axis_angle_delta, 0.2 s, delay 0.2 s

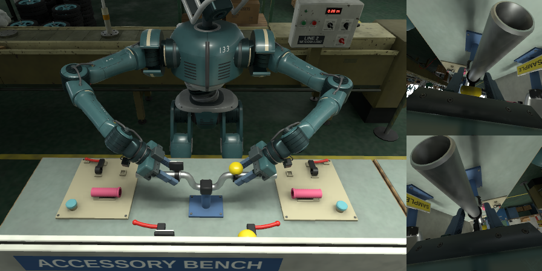R 510 -106 970, -1 70 -71, -100 0 1, 46. L 512 98 971, 1 -71 -71, 100 -1 1, 46. Base. Camera 1116 -10 1654, -76 0 -65, 0 100 0

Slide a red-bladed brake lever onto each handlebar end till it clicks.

right position: -0.5 -3.4 2.8; rotation: -0.42 -0.42 0.80 4.7; gripper: 4.2
left position: -0.6 3.4 2.8; rotation: 0.35 -0.45 -0.82 4.3; gripper: 4.2
base: 0.0 0.0 0.0
